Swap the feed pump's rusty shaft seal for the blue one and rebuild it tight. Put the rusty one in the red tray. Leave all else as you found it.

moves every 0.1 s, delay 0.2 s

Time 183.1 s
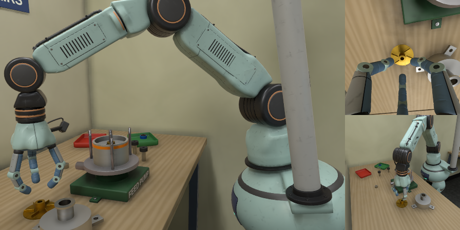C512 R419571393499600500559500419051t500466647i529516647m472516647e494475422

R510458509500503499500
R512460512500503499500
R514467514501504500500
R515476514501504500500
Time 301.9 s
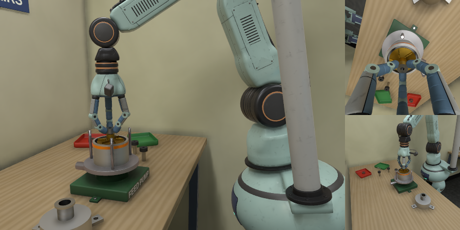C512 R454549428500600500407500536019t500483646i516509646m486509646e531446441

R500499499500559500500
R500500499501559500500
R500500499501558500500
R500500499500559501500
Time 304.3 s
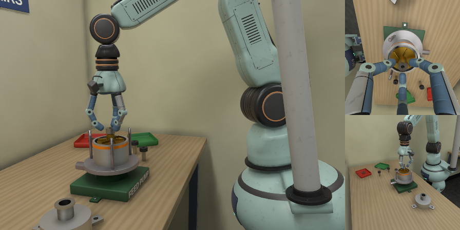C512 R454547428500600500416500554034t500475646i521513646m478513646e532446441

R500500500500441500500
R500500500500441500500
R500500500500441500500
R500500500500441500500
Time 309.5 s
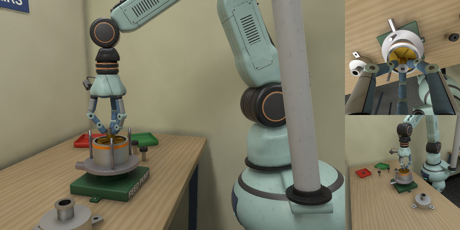C512 R454549428500600500593501537022t500481646i517509646m484509646e531446441

R500493500499466500500t500496500i503502500
R500495500500452499500
R500499500500445499500
R500500500500442500500
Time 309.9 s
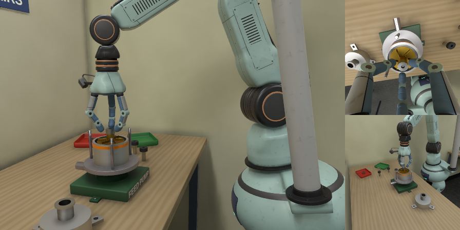C512 R454547428500600500578500563033t500475646i521512646m479512646e532446441

R500500500499441500500
R500500500499441500500
R500500500500441500500
R500500500500441500500
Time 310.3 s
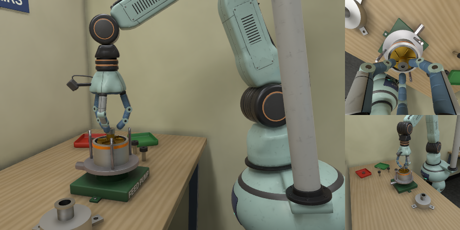C512 R454547428500600500501500600034t500475646i521512646m478512646e532446441

R500500500500440500500
R500500501500441500500
R500500500500441499500
R500500500499442499500
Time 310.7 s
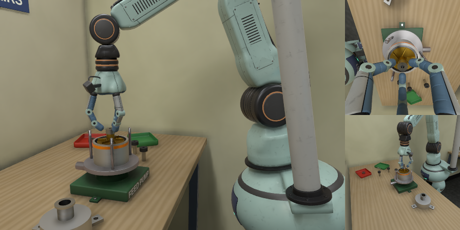C512 R454547428499600500422499563034t500475646i521512646m478512646e532446441

R500500500499441500500
R500500500500440500500
R500500500500441500500
R500500500500441500500
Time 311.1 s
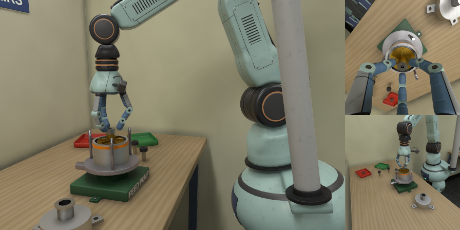C512 R454547428500600500402500480034t500475646i521512646m478512646e532446441

R500500500500442500500
R500500500500440500500
R500500500500441500500
R500500500500441500500
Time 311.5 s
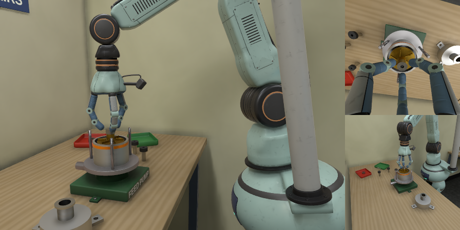C512 R454547428500600500455500411034t500475646i521512646m478512646e532446441

R500500500500442499500
R500500500500441499500
R500500500500441500500
R500500500499440500500
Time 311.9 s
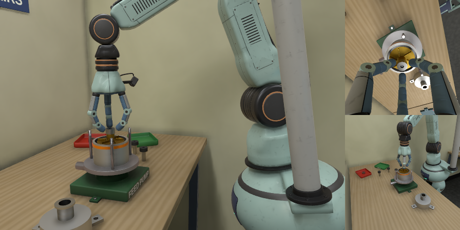C512 R454547428500600500541500409034t500475646i521512646m478512646e532446441

R500501500499443500500
R500503500500451500500
R500505500500462500500t500504500i497498500m504498500
R500505500500478500500
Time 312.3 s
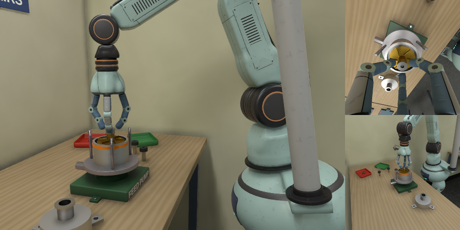C512 R454547428500600500596500472034t500475646i521512646m478512646e531446441

R500503500500490500500t500504500m504498500
Rt500504500i497498500m504498500
Rt500504500i497499500m504498500
Rt500504500i497498500m504498500
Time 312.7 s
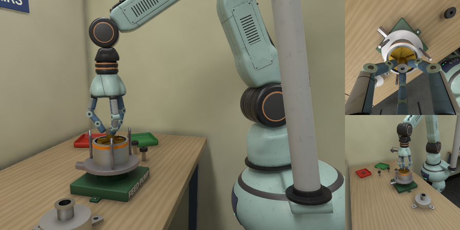C512 R454549428500600500600500501026t500479646i519510646m482510646e531446441

Rt500499500i501501500m504498500
R500500500500502500500t500505498i494496497m507496497
R500501500500514500500t500511495i486492493m514492492
R500501500500529500500t500512495
R500500500500544500500m512491492
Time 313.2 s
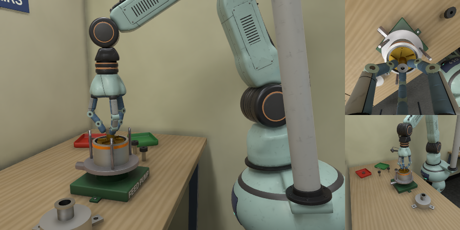C512 R454549428500600500600500500022t500481647i518510646m485509647e531446441

R500500501500554500500t500511495i486493493m512491492
R500500501501558500500t500513494i484492492m514490491
R500500500501559500500t500515492i483490490m517489489
R500500500500560500500m518488488
